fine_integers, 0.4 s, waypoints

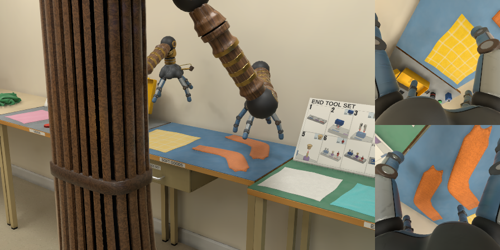R 634 -213 258, 0 0 -100, -11 99 0, 195, tips 0 -110 179, 146 0 157, 0 109 179, -146 0 157. L 720 343 344, 11 -3 -99, -7 -100 2, 195, tips 0 110 179, 146 0 158, 0 -110 179, -146 0 157. Base. Camera -1061 -1095 795, 77 58 -26, 60 -80 0
63364,-21258,25821,-1771,31336,15,19540,0,-10966,17890,14594,1,15732,3,10938,17899,-14594,2,15731,71991,34286,34396,31102,-1143,1671,19540,0,10968,17889,14562,0,15763,-1,-10981,17880,-14593,0,15743,0,0,0

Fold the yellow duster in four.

63359,-21246,25834,-1771,31336,24,19540,0,-10955,17894,14557,1,15797,3,10935,17900,-14557,2,15797,71797,34121,33376,31182,-1676,1028,19540,0,10971,17885,14553,0,15792,-1,-10981,17880,-14602,0,15734,-8,-17,-2
